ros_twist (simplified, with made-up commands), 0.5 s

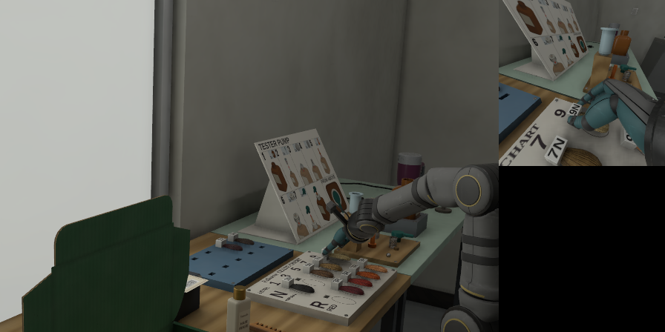R 455 -265 26, 65 -1 -76, 0 -100 1, 13, tips 14 21 105, 13 55 105, 5 38 52. Base. Camera -80 1161 521, 47 -86 -19, -87 -48 5

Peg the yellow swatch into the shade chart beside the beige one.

twist: {linear: {x: 0.000, y: 0.001, z: -0.016}, angular: {x: 0.00, y: 0.00, z: 0.00}}
gripper: {position: 0.000}
thumb: {thumb_x: 0.000, thumb_y: 0.000, thumb_z: 0.000}
index: {index_x: 0.000, index_y: 0.000, index_z: 0.000}
middle: {middle_x: 0.000, middle_y: 0.000, middle_z: 0.000}
cmd_vel: {linear: {x: 0.000, y: 0.000}, angular: {z: 0.000}}
